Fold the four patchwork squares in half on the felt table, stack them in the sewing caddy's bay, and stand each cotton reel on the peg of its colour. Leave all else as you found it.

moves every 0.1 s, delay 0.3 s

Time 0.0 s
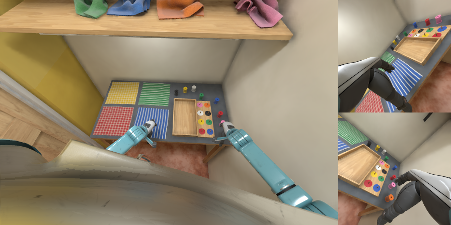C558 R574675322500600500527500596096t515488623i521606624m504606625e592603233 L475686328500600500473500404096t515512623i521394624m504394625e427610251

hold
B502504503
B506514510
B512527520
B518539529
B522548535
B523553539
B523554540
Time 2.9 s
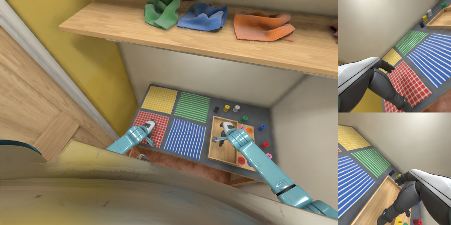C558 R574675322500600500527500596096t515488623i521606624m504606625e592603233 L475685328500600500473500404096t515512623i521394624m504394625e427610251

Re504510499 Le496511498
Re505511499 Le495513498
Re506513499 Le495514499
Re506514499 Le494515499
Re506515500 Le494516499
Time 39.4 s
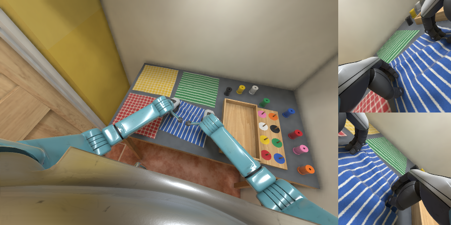C558 R548661331501600502540498592012t516536622i521561624m504566624e575605245 L508661349500600502460502408029t515475624i521431625m504431625e441604281

hold
hold
R500495500t500501500i500499500m500499500 L500495500i500499500
R500491500t500498500i500502500m500502500 L500491500t500503500i500497500m500497500
R500489500 L500489500
R500490500m500503500 L500490500t500503500i500497500
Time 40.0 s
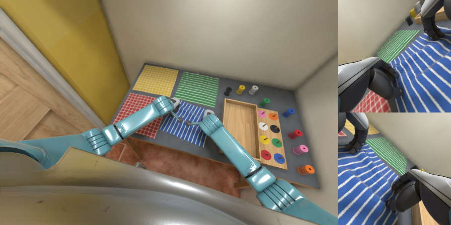C558 R548661331501600502540498592029t515525624i521569625m504569625e575605245 L508661349500600502460502408029t515475624i521431625m504431625e441604281

R500492500t500496500i500504500m500504500 L500491500t500504500i500496500m500496500
R500494499t500498500i500502500m500502500 L500494500t500503500i500497500m500498500
R501496499t500495500i500505500m500505500 L500496501t500506500i500495500m500495500
R500497499t500498500i500502500m500502500 L500497501t500502500i500498500m500498500
Rt501493500i500506500m500506500 Lt500506500i500494500m500494500
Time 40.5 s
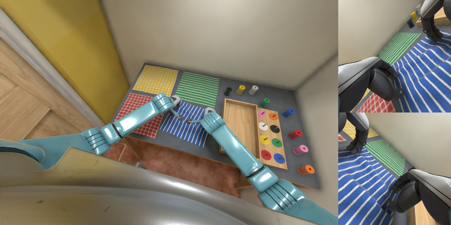C558 R548656331501600502540498592035t515522624i521572625m504572625e576605245 L508656349501600502460502408038t515479624i521427625m504426625e440604282

R500498499t501498500i500502500m500501500 L500499500t500502500i500498500m500498500
Rt500493500i500506500m500506500 L500499500t500507500i500493500m500493500
R500499499t500498500i500501500m500502500 L500498500t500502500i500499500m500499500
Rt500493500i500507500m500507500 L500499500t500507500i500494500m500494500
Rt500494500m500506500 Li500495500m500495500
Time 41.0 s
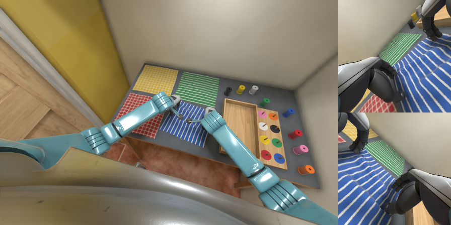C558 R548655331501600502540498592046t515516624i521577625m504577625e576605244 L508655349500600502460502408049t515485624i521421626m504421626e440604282

Rt500495500 Lt501505500
hold
hold
Rt500498500i500502500m500502500 Lt500502500i500498500m500498500
R500500499t500497500i500503500m500503500 Lt500503500i500497500m500497500
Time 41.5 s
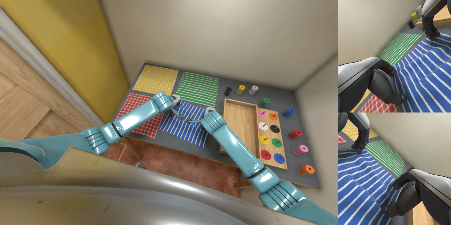C558 R548655331501600502540498592061t515509624i521585625m504585625e576605244 L508654349500600502460502408064t515493624i521414626m504414625e439604282

Rt500498500m500502500 Lt500502500i500498500m500498500
R500501499t500495500i500505500m500504500 Lt500505500i500495500m500495500
R500501499t500497500i500503500m500502500 L501501500t500502500i500498500m500498500
R500501499t500494500i500506500m500506500 Lt500506500i500494500m500494500
R500501499t500497500i500502500m500503500 L500501500t500503500i500498500m500498500
R500502499t500493500i500506500m500507500 L500502500t500507500i500493500m500493500
R500502499t500497500i500503500m500503500 L500503500t500503500i500498500m500498500
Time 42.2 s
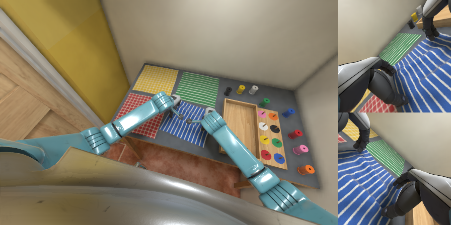C558 R548655330501600502540498592070t515504625i521590626m504590625e576605244 L508655349500600502460502408073t515497624i521409626m504409626e440604282

R500503499499500500500t500494500i500507500m500506500 L500503500t500507500i500493500m500493500
R500503500t500497500i500503500m501503500 L500503500t500503500i500498500m500497500
R499504500t500494500i500506500m501507500 L500504500t500506499i500494499m500493500
R500504500t500497500i500502500m500503500 L501505500t500503500i500498500m500497500
R500505500t501494499i500505499m500506500 L501505500t500505499i500494499m500494500
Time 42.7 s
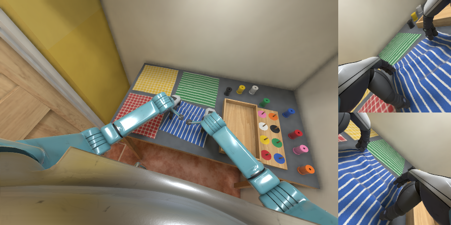C558 R548656330501600502540498592084t515497625i522597626m504596625e576605243 L509656349500600502460502408086t515504624i522402626m504403626e440604282

R500506500t501497500i499501500m500503500 L500506500t500504499
R500507500t500496499i500506498m500504500 L500506500
R500507500 L500507500
R500506500 L500506500
R500505500 L500505500
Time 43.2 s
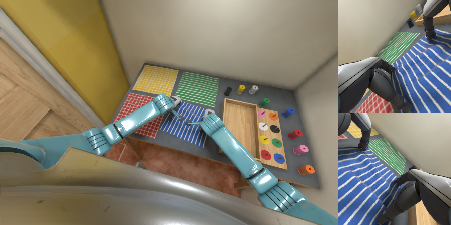C558 R547658330501600501540498592096t515490624i521602625m504604626e575605243 L509658349500600502460502408096t515511623i522396625m504395626e440604282

R500504500 L500504500
hold
L500501500
hold
hold
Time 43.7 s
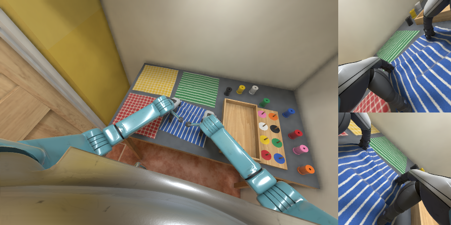C558 R548661330501600501540498592096t515488623i521606624m504606626e575605243 L509661349500600502460502408096t515512623i522394624m504394626e441605281

Rt500502501i500498501m500499500 Lt500498501i499502501m500501500
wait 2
Li500501500
Rt500501501i500499501m500498500 Lt500499500m500499499
Lt500494502i500503501m500501500
Rt500503501i500498501m500496500 Lt500497501i500499500
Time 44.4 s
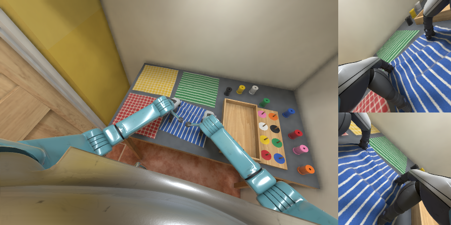C558 R547661330501600501540498592096t515490624i521604625m504605626e575605243 L509661349500600502460502408096t515511623i521396625m504395626e441605281

Rt500509502i500497501m500499500 Lt500496501
Rt500502501i500498501m500499500 Lt500483503i500507502m500506501
Rt500503501i500497501m500499500 Lt501468502i500518503m500511501
R500501500t500513502i499490502m500494500 Lt501460499i500524503m500514500
R500501500t500527502i499483502m500490500 Lt502467497
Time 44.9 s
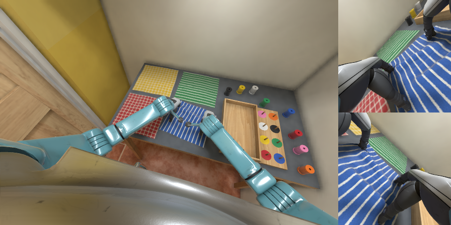C558 R547661330501600501540498592093t515493625i521602626m504602626e575605243 L509661349500600502460502408095t515507625i521399626m504396626e441605281

Rt501534501i499479502m500488500 Lt501483496i500506499
Rt501526499i500486500 Lt502473489i500526490m500532496
Rt501510499i500497499m500497500 Lt500486494i500519492m500528497
Rt500494499i501507498m500502500 Lt500496498i500512494m500520498
Rt500489499i500509499m500503500 Lt500506502i500498499m500502500
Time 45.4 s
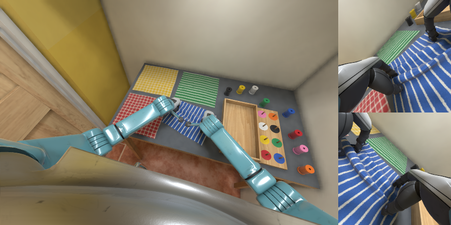C558 R547661330500600501540499592062t515511627i520584628m504593626e575605243 L509661349501600502460502408033t516466624i520426629m504410626e441604281

Rt500484499i500510499m500505500 Lt499522506i500485503m500486503
Rt500481499i500511499m500505500 Lt499539505i500469503m500479503
Rt500482499i501510499m500505500 Lt499541503i500465501m500475502
Rt500485498 Lt500534499i500473498m500479499
Rt500489498i500503499 Lt500524497i500488499m500486499
